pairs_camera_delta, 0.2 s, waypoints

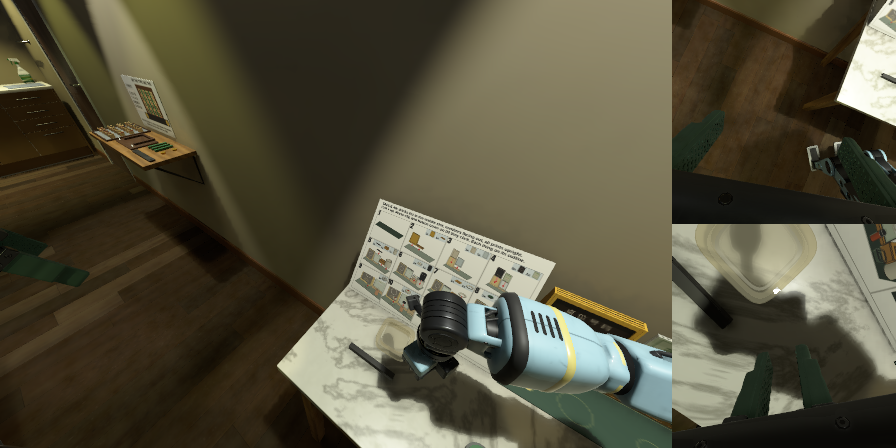R 197 314 522, 11 76 64, 88 -38 30, 24. L -388 50 325, 19 48 85, 89 27 -36, 110. Base. Camera 633, 0 -79 -62

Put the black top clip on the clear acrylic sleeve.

R: position x=-52 y=-9 z=+17 rotation rx=-1.5 ry=-11.0 rz=-5.4 | L: position x=+0 y=+0 z=+0 | base forward=+0 left=+0 turn_left=+0.0
